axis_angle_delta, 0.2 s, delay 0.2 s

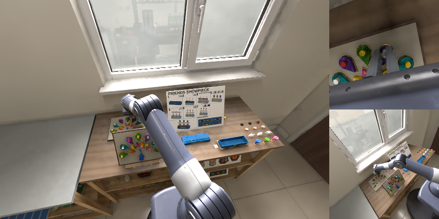R 711 258 55, 31 0 -95, 0 -100 0, 12. Base. Camera 22 140 785, 69 -12 -71, -17 -98 0

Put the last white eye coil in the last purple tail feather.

position: -0.2 0.0 -0.6; gripper: 0.7
base: 0.0 0.0 0.0
